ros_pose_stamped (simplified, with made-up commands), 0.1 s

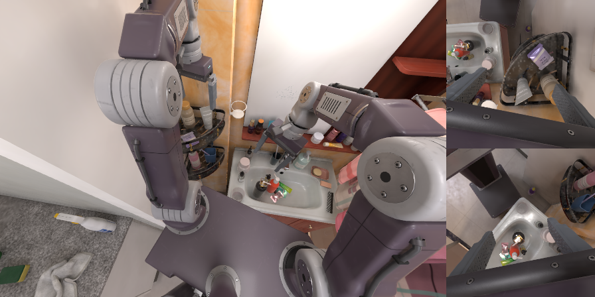R 333 11 1308, -18 18 -97, 35 93 11, 88. L 362 301 1445, 0 0 -100, 0 100 0, 110. Camera 5 31 1819, 49 23 -84, 43 -90 0
right_pose: {position: {x: 0.3326, y: 0.0110, z: 1.3078}, orientation: {x: -0.172, y: -0.977, z: -0.076, w: 0.103}}
right_gripper: {position: 0.0880}
left_pose: {position: {x: 0.3619, y: 0.3006, z: 1.4449}, orientation: {x: 0.000, y: -1.000, z: 0.001, w: 0.001}}
left_gripper: {position: 0.1100}

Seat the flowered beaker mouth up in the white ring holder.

right_pose: {position: {x: 0.3291, y: 0.0142, z: 1.2559}, orientation: {x: -0.231, y: -0.958, z: -0.101, w: 0.139}}
left_pose: {position: {x: 0.3617, y: 0.3005, z: 1.4451}, orientation: {x: 0.000, y: -1.000, z: 0.000, w: 0.000}}
